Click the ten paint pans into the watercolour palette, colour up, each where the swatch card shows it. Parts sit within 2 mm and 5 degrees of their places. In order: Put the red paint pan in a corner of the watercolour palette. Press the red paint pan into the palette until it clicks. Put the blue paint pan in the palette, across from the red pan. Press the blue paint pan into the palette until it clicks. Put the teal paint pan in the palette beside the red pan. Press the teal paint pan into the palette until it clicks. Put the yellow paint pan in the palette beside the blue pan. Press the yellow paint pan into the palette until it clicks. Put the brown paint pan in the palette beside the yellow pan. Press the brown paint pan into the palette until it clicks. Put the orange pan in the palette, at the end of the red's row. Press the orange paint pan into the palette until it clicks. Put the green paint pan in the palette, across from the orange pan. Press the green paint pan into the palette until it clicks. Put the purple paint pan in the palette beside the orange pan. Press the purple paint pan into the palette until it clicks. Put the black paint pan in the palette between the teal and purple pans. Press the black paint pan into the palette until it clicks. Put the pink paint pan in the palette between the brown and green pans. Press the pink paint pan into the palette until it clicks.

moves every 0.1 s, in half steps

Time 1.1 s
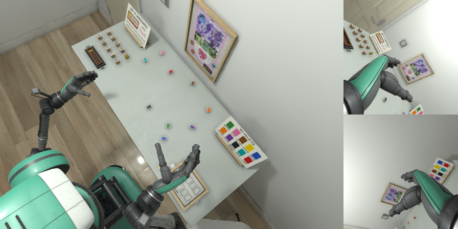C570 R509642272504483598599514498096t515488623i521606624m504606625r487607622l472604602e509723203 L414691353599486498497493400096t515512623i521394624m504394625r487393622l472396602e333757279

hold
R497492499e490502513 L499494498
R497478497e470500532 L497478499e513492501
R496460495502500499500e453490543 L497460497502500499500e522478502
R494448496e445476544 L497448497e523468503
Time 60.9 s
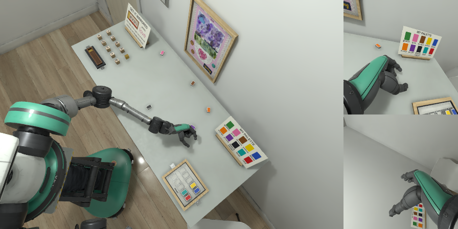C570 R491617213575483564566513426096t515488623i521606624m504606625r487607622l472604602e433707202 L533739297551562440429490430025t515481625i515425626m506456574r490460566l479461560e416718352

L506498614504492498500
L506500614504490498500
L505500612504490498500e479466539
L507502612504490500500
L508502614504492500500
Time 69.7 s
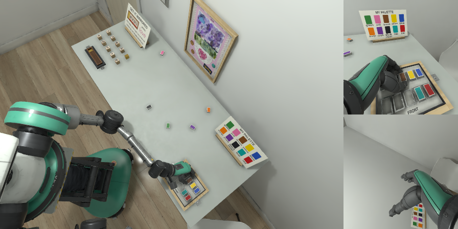C570 R491617213575483564566513426096t515488623i521606624m504606625r487607622l472604602e433707202 L530751251535581452419500441014t515474625i515433625m507455565r490458558l479459552e432724318

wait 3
Lt499496499i500504499
Lt500501500i500501500
Li500499500
Lt500502500i500498500
Lt500502500i500498500
Lt500503500i500497500
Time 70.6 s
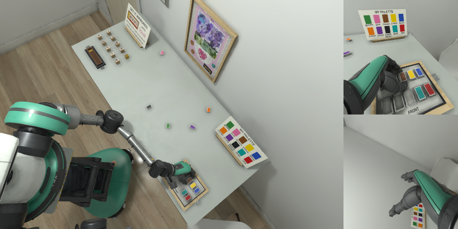C570 R491617213575483564566513426096t515488623i521606624m504606625r487607622l472604602e433707202 L530752251535581452419500442018t516476625i515431625m507455565r490458558l479459552e432724319

Lt499507500i500494500m500501503r500500502l500501502
Lt499507500m500501506
Lt499506500m500500506r500501506l501503503
Lm500500505l501502503
L500494500t499502500m500500503r500501505l501501503
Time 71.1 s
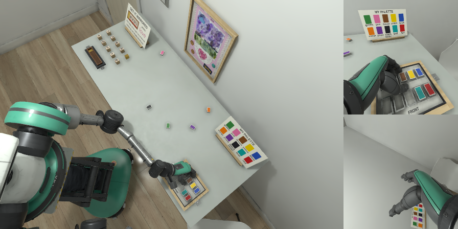C570 R491617213575483564566513426096t515488623i521606624m504606625r487607622l472604602e433707202 L530752251535581452419500442027t516483625i515425625m507456572r490459564l479461556e432724319

L500480500m500500502r500500502
L499470498t499500500r500500502l500500502
L497468497499500503500t500498500
L489476494496500506500
L479482487491500510500t500498500l500499501
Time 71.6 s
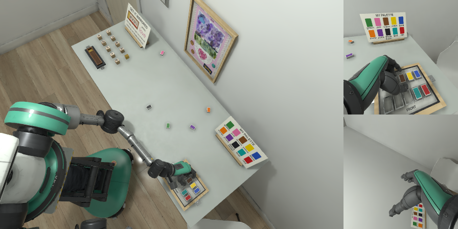C570 R491617213575483564566513426096t515488623i521606624m504606625r487607622l472604602e433707202 L528746250532581451419497442026t515482625i515425625m507456574r490459566l479461559e433723319

L476494484489500515500
L479500485487500516500
L485510491490500513500m500500501
L492520497
L500528500499500503500e497502503
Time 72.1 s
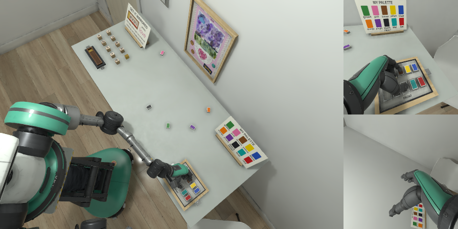C570 R491617213575483564566513426096t515488623i521606624m504606625r487607622l472604602e433707202 L524748247525579445420485442025t515482625i515426625m507456574r490460566l478461559e432724317

L503532501e497502503
L501538502
L500544500
L499546498i497495501
L498544496i497492502
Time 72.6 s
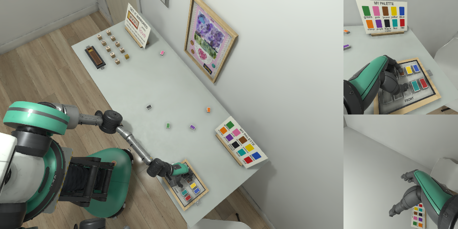C570 R490617213575483564566513426096t515488623i521606624m504606625r487607622l472604602e433707202 L525749248528578444420487442023t515481625i518431624m507456574r490460566l478461559e431725318

Li496491502
Li496489502
Li495488502
L496540495i495487502
L498526494i494486502
L499510498i493486502
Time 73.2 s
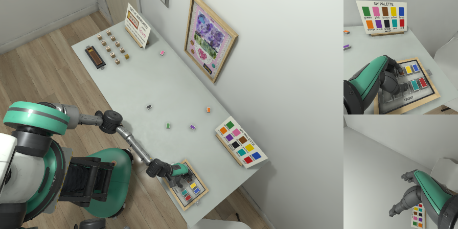C570 R490617213575483564566513426096t515488623i521606624m504606625r487607622l472604602e433707202 L525748247527579445419487442024t515481625i516428625m507456574r490460566l478461559e431725318

L505486513501496508500i493486502
L512466534499490503500i494487501
L523460566493482494500
L527464593488476486500i501505499e483500548
L531476606485472480500i502509499e472504557
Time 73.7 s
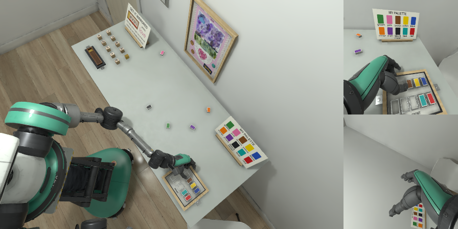C570 R491617213575483564566513426096t515488623i521606624m504606625r487607622l472604602e433707202 L530741262538574445427487432029t515481625i513419626m507456574r490460566l478461559e431724323

L534484607484472476500i502508499e468506552
L535492607487472479500i502505499e470506543
L536496608492472482500e477504533
L537498610498472486500e487498525
L536498608501472491500e493494520
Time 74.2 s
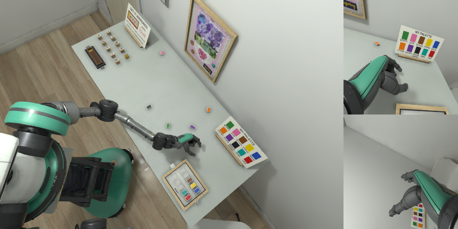C570 R491617213575483564566513426096t515488623i521606624m504606625r487607622l472604602e433707202 L540739289562563452444492418025t515481625i515426625m507456574r490460566l478461559e424725334

L536500608501472493500e500492515
L538502608502472495500e505492511
L538504608505472496500e510488509
L539504605506474500500
L537508606508474508500
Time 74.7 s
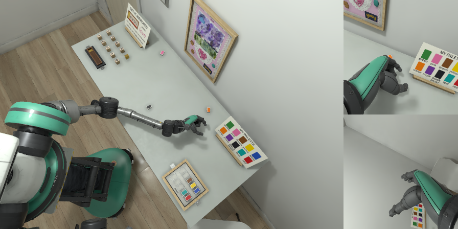C570 R491617213575483564566513426096t515488623i521606624m504606625r487607622l472604602e433707202 L550740317572562470464496407025t515481625i515426625m507456574r490460566l478461559e426722337

L539508605510474513500
L538512603509474516500
L538516597507474517500
L532520582506478515500
L524522564506482508500
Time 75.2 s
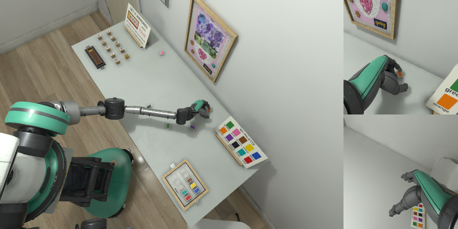C570 R491617213575483564566513426096t515488623i521606624m504606625r487607622l472604602e433707202 L559744342568572489484499401025t515481625i515426625m507456574r490459566l478461559e437714332

L515522541503488503500
L507520523
L503512507
L501504502500498500500
hold
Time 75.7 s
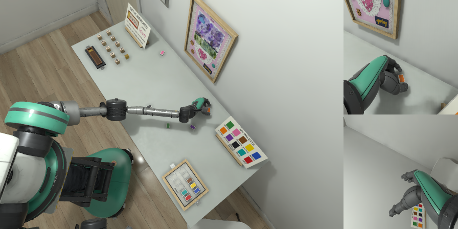C570 R491617213575483564566513426096t515488623i521606624m504606625r487607622l472604602e433707202 L561747347568573492489500401025t515481625i515426625m507456574r490459566l478461559e440711329

hold
hold
L499504503
L500510506500498500500
L500518506
L502520504
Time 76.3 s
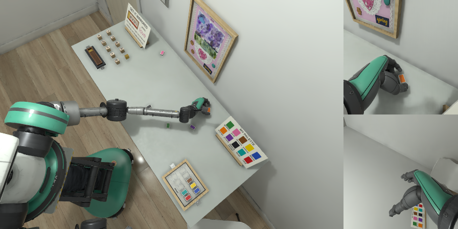C570 R491617213575483564566513426096t515488623i521606624m504606625r487607622l472604602e433707202 L561749348568573493490500401025t515481625i515426625m507456574r490460566l478461559e441710329

L500518500
L500512500
L500508500
hold
hold
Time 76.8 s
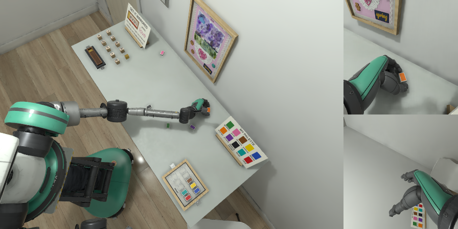C570 R491617213575483564566513426096t515488623i521606624m504606625r487607622l472604602e433707202 L561752348568573493490500401025t515481625i515426625m507456574r490460566l478461559e441710328

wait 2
L498500501t500498500i500502500
L498502501t500495500i500504500
hold
Lt500495500i500504500
L499500498t500495500i500504500
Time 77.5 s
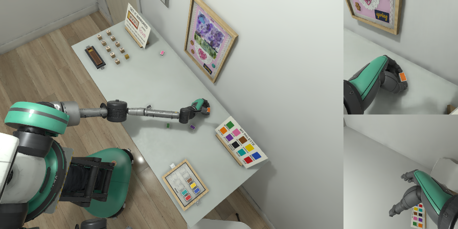C570 R491617213575483564566513426096t515488623i521606624m504606625r487607622l472604602e433707202 L561753348568573493490500401018t515476625i515430625m507456574r490459566l478461559e441710328

Lt500495500i500504500
Lt500495500i500504500
L500500500t500497499i500503499m499500499
Lt500493498i501507498m500500497r500500497l501500498
L499494498
L498482494500502500500t500492498m500500497r500500497l501500497
